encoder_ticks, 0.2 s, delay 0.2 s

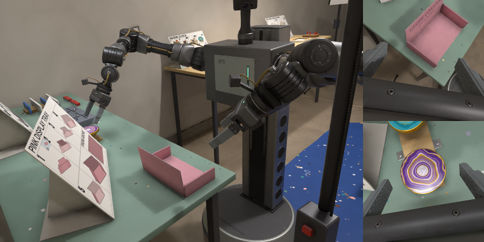R joints 120 49 -121 104 -57 -15 -34, 646 -380 106, 61 -4 -79, -8 -100 0, 110. L joints 120 65 -103 108 -50 26 -92, 551 293 206, 35 -65 -67, -88 -48 0, 110. Torso joints 624. Base. Camera 1030 733 533, -57 -71 -40, -75 65 -9
3410,2604,673,3228,1396,1882,1662,110,3412,2788,874,3276,1484,2348,1000,110,624,0,0,2048

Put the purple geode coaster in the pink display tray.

3398,2597,672,3217,1403,1877,1664,110,3412,2787,875,3277,1484,2346,1003,110,624,0,0,2048
